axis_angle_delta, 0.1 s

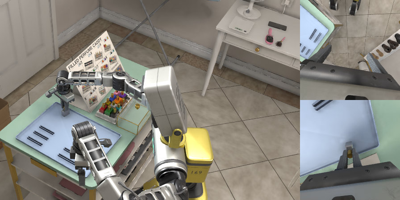R 538 -455 822, 0 0 -100, 73 -69 0, 15. L 380 136 1107, 0 0 -100, 0 100 0, 110. Base. Camera 297 901 2207, -11 -72 -69, -99 4 12

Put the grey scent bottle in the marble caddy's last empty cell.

right position: 0.0 0.0 0.8; rotation: 0.19 -0.92 -0.34 0.1; gripper: 0.0
left position: 0.0 0.0 0.0
base: 0.0 0.0 0.0
